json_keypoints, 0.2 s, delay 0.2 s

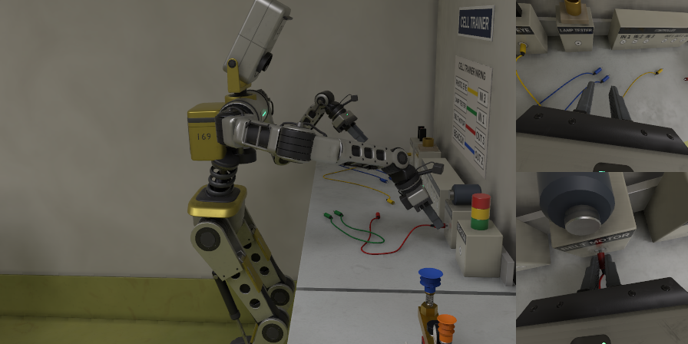R 610 -308 55, 56 0 -83, 0 -100 0, 12. L 438 285 152, 67 -25 -70, -35 -94 0, 28. Base. Camera 354 -1710 600, -15 95 -27, 99 14 -5
{"right": {"points": [542.2, -308.4, 153.8, 609.7, -292.5, 54.6, 609.8, -324.4, 54.7]}, "left": {"points": [357.1, 315.2, 235.6, 429.3, 263.2, 151.7, 445.8, 307.8, 151.7]}, "base": [0.0, 0.0, 0.000]}

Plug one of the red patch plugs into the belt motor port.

{"right": {"points": [553.9, -307.7, 154.5, 621.9, -297.7, 55.6, 622.0, -317.7, 55.7]}, "left": {"points": [357.7, 315.5, 235.2, 429.9, 263.5, 151.2, 446.4, 308.0, 151.2]}, "base": [-0.2, 0.0, 0.000]}
